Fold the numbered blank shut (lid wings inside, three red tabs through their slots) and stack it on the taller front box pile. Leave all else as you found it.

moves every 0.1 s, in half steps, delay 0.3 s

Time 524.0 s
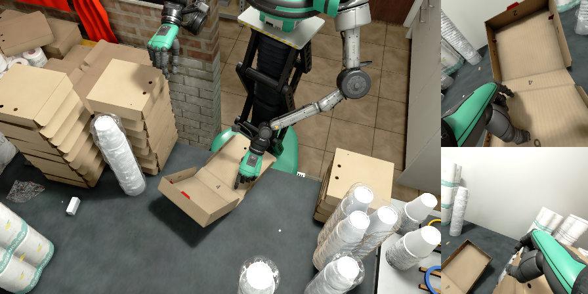C557 R462685438506590457455464418012t515528625i516565626m506544574r490540566l479539559e472711538 L518794408479598506529501596054t519500625i516405625m506456572r490460564l479461558e609708448

Li499501500
L500512503501500498500t497499500i500502500 B501500503
L495512506501502498500t497495500i500506500m500500499r500499499l500500499 B501501506
L490510510501504498500m500500497r500500497l500499498 B502502509
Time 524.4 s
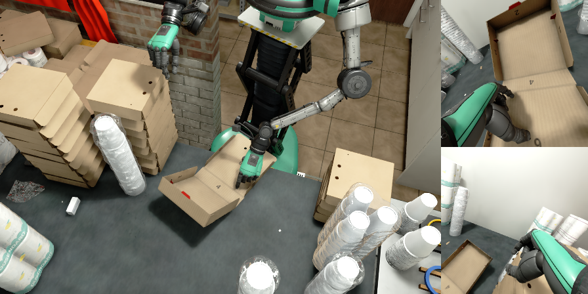C557 R462685438506590457455464418012t515528625i516565626m506544574r490540566l479539559e472711538 L518794408479598506529501596054t518499625i515405626m506456572r490460564l479461558e609708448

L486510512501504498500t497497500i500505501 B502502511
L482510514500506500500t497499500i500504501m500500497r499499498l500499498 B503503513
L477510518500506500500t497500500i499503501m500500499l501500499 B504503516
L473510523501508498500t497501500i499502500m500500501r500500501l501500500 B504504518
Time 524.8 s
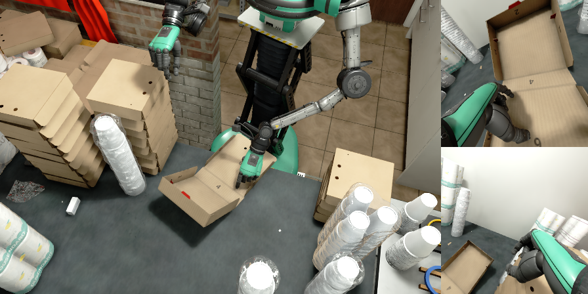C557 R465685435507590457457464417012t515528625i516565626m506544574r490540566l479539559e472711535 L518794408480598506529500596053t518499625i516405625m506456570r491460562l478460556e609709449

L471510523500508497500i499501500l501501501 B504504520
L468510523501508498500t497501500m500500502r500500502l500501502 B505504521
L468510526501510498500m500500502r500500502 B505504523
L465510527500510500500t498501500e474506501 B505504524
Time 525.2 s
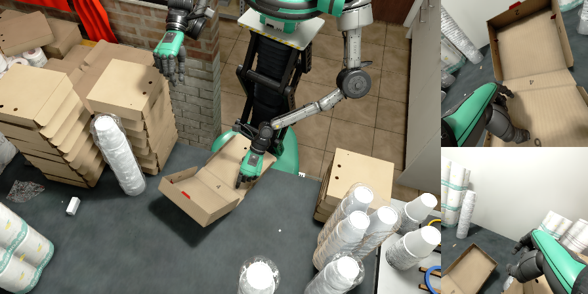C557 R470685429509590458461464415012t515528625i516565626m506544574r490540566l479539559e472711528 L518794408480598506529500596053t518499625i515405626m506456569r490459562l479460556e610710451

L463510527500510500500m500500502l500500501e473504500 B505504524
L464510528501510498500r500500501 B505504523
L465510527501508498500 B505505523
L465510527500508500500 B505505522
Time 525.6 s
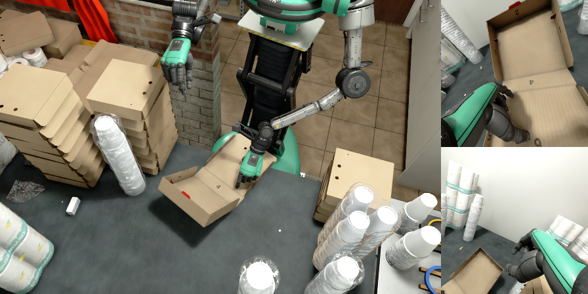C557 R477685420512590459467464413012t515528625i516565626m506544574r490540566l479539559e472711520 L518794408479598506529500596054t517500625i515406626m506456572r490459563l478461557e610711452

L469510525500508500500 B505504521
L471510523501508498500t498500500m500500499r500500499 B504503520
L473510520500508497500i500502500l501500499 B504503519
L476510519500506497500t498499500 B503503516
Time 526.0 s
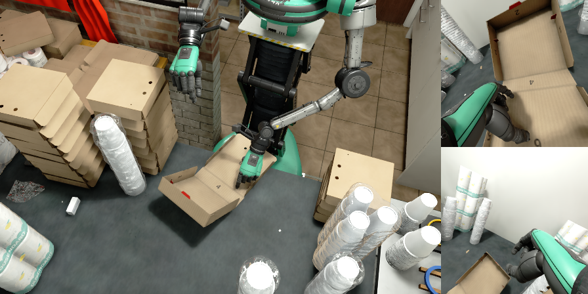C557 R484685413515590460473464411012t515528625i516565626m506544574r490540566l479539559e473711512 L518794408479598506529500596054t517500625i515406626m506456572r490459564l478461558e610712453

L483510517501506498500m500500499r500500499 B503503513
L488510513 B502502511
L490510510500502500500t498500500i500501501 B502502508
L495510506500502500500 B501501505
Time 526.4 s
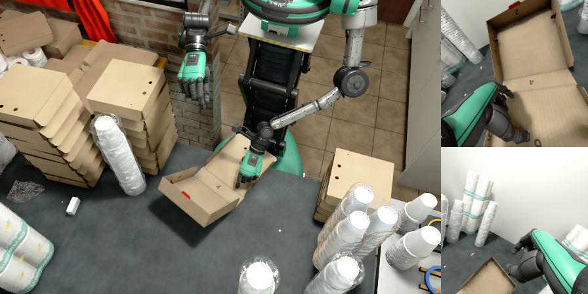C557 R490685408517590460477464409012t515528625i516565626m506544574r490540566l479539559e474711506 L518794408480598506529500596054t517499625i515405625m506456571r490460563l479461557e609713455

Lt498501500m500500501r500500501
Lt498498500i500503500
Lt498494500i500507500m500500499r500500499l500500499
Lt498489500i500512500m500500497r500500497l500500498
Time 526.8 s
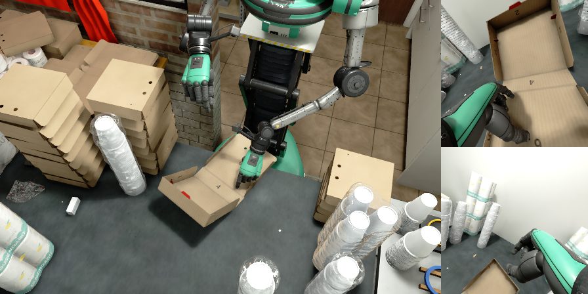C557 R492685406517590461479464409012t515528625i516565626m506544574r490540566l479539559e475711504 L518794408479598506529501596054t517500625i515406626m506456571r490460563l479461557e610713455

Lt498491500i500510501
Lt498495500i500506501m500500497r500500497l501499498
Lt499499500i500502500m500500497l500499498
Lt499501500i500501500r499499498
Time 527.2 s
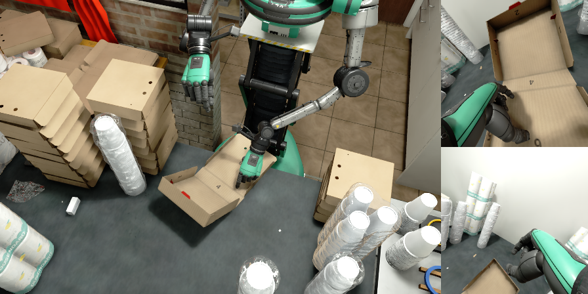C557 R492685406517590461479464409012t515528625i516565626m506544574r490540566l479539559e475711504 L518794408479598506529500596049t517497625i515409626m506456569r490460561l479461555e610713455

Lt499502500i500499500m500500499r499499500
Lm500500502r500499501l500500501
Lt499503500i500498500m500500503r500500503l501500502
L503510502i500497500m500500503l501501503
R500506497 Lm500500503r500501503
R500514497e497512500 Ll500501502e504512501
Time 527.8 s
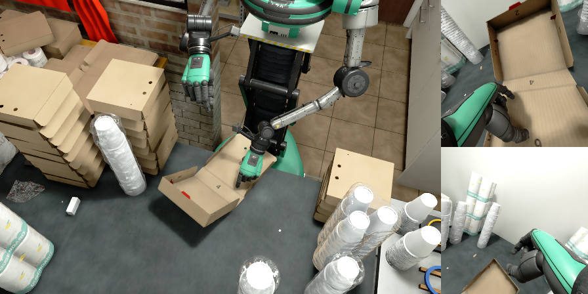C557 R492685406517590461479464409012t515528625i516565626m506544574r490540566l479539559e475711504 L518794408479598506529501596049t517497625i515409626m506456567r490459560l478460554e610713455

R498520499e496520499 Lt499504499m500500502r500500502e510520497
R498526499e497528498 L503508500l500500501e512526494
R500528497e498530496 Lm500500501e512528494
R500534497e498534496 Lt499502500m500500501r500500501l500500501e513532492
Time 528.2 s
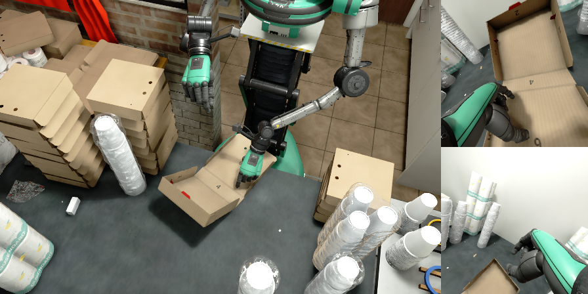C557 R492687406517590461479464409012t515528625i516565626m506544574r490540566l479539559e474714505 L518794408479598506529501596050t517498625i515408626m506456571r490460563l479461557e611715455

R500538497e497540498 Li500498499e516534489
R500540497e496542495 Le514536488
R500542497e496544495 Le514538488
R498542499e496544495 Le513540489
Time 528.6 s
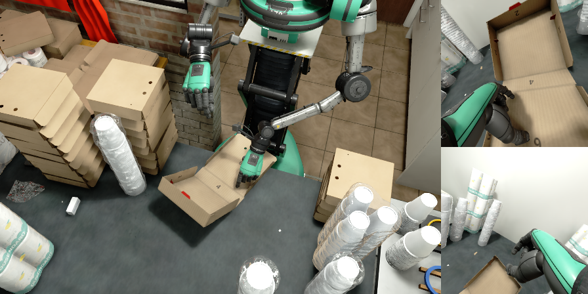C557 R492694406517590461479464409012t515528625i516565626m506544574r490540566l479539559e474721505 L518794409479598505529501596053t516500624i515408626m506456572r490459564l478461558e614721453

R500540500e496544495 Lm500500501e513538489
R500538500e496542495 Le510536490
R500536497e496538495 Le510534490
R500534497e496534495 L502508497e506530492
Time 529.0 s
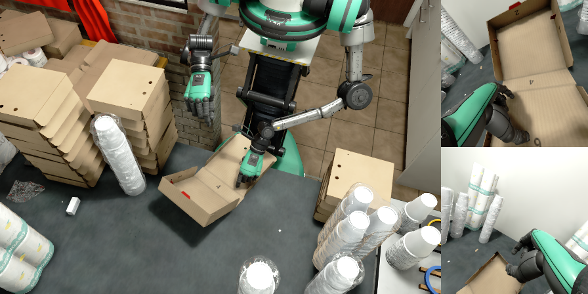C557 R492703406517590461479464409012t515528625i516565626m506544574r490540566l479539559e473731504 L518794409479598506529501596053t516500625i516408625m506456572r490459565l478461558e617729451

R498528499e498530496 Le505526494
R500522500e497524498 L503510500e504522495
R500516500e497518498 Le504516495
R500512497e498510499
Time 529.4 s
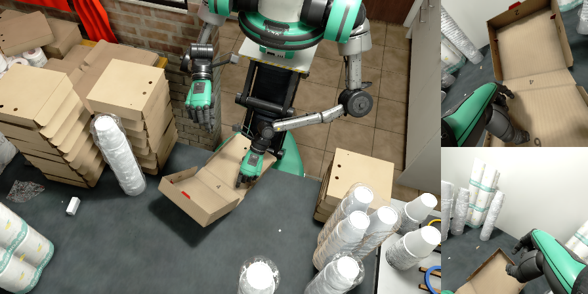C557 R492710406517590461479464409012t515528625i516565626m506544574r490540566l479539559e472738503 L518794409479598506529501596054t516501625i515408625m506456573r490459565l478461558e619736449

R500506497
hold
R500502500
hold
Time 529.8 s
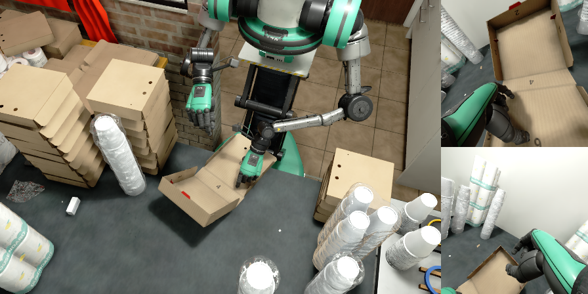C557 R492713406517590461479464409012t515528625i516565626m506544574r490540566l479539559e472741502 L518794409479598506529501596053t516500625i516408625m506456573r490459565l478461558e619738448

hold
L498488493500502500500
L489466487499504502500
L478450476498504506500t499501500i499498500m500500501r500500501l501500501
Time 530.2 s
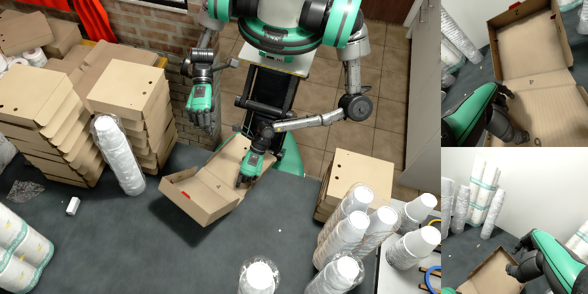C557 R492713406517590460479464409012t515528625i516565626m506544574r490540566l479539559e472741503 L518794409479598506529501596053t516500625i516408625m506456573r490459565l478461558e619738448

L470456470498504506500
L460464460498506506500i500499500
L452476450499506504500
L444486441499504504500
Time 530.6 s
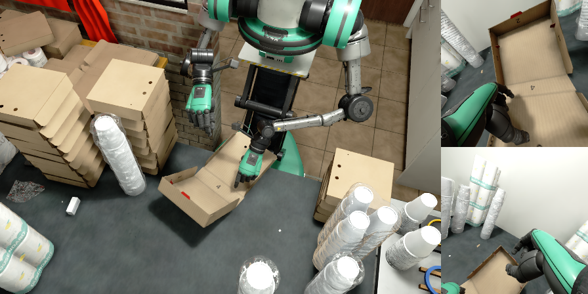C557 R492713406517590461479464409012t515528625i516565626m506544574r490540566l479539559e472741503 L516787405478597505531502595056t515501625i515405625m506456574r490459565l479461559e617736445

L442494437499502504500
R500500500 L444500441499502504500e437480478
L450504446498504503500
L457510451
